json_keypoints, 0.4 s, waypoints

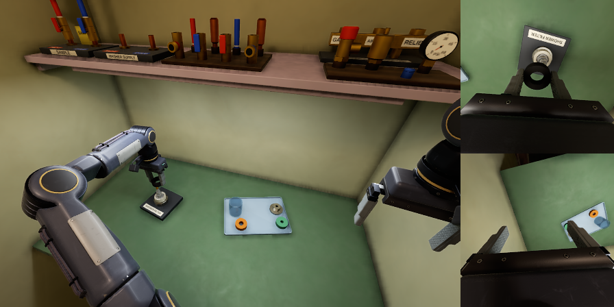R 356 -163 416, 0 0 -100, 0 100 0, 110. L 447 554 163, 0 0 -100, -9 100 0, 48. Base. Camera 51 37 741, 73 33 -60, 41 -91 0
{"right": {"points": [356.1, -163.4, 535.8, 355.8, -228.5, 415.9, 356.0, -98.5, 415.7]}, "left": {"points": [446.7, 553.9, 283.1, 443.6, 587.4, 163.1, 449.7, 520.0, 163.2]}, "base": [0.0, 0.0, 0.000]}

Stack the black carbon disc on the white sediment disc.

{"right": {"points": [355.9, -163.3, 535.9, 355.8, -228.5, 416.0, 355.9, -98.5, 415.8]}, "left": {"points": [444.9, 568.1, 273.5, 442.0, 600.9, 153.6, 447.9, 536.0, 153.4]}, "base": [0.1, 0.0, 0.000]}
